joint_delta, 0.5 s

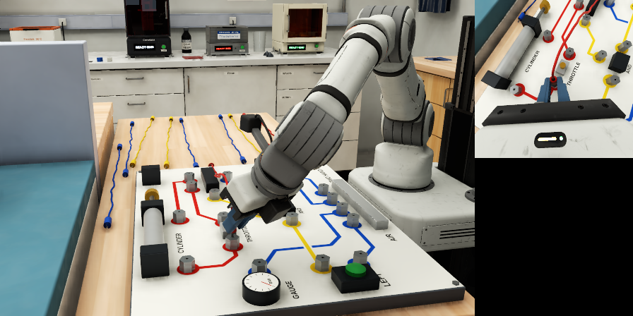R joints -49 49 63 -37 85 119, 576 397 69, 32 -55 -77, -87 -50 0, 12. Torso joints 393. Base. Camera 701 1074 402, -18 -93 -31, -98 19 0

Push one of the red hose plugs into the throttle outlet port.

R500507504500491506488 B500500500
